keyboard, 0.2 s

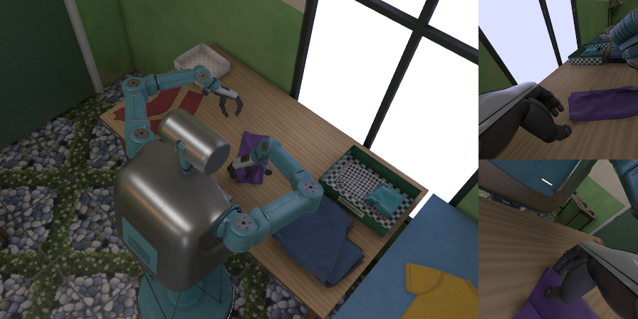R 47 1519 988, -3 100 0, -100 -3 6, 35, tips 15 21 124, 21 72 125, 4 72 125. L 6 1417 1247, 13 91 -40, -98 4 -21, 30, tips 15 -25 124, 21 -70 125, 4 -70 125. Base. Camera 1538, 2 82 58, 100 -3 0

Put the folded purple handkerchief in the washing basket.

R> f3 L> a6 r7 k3 q3 l1 index -1 0 0
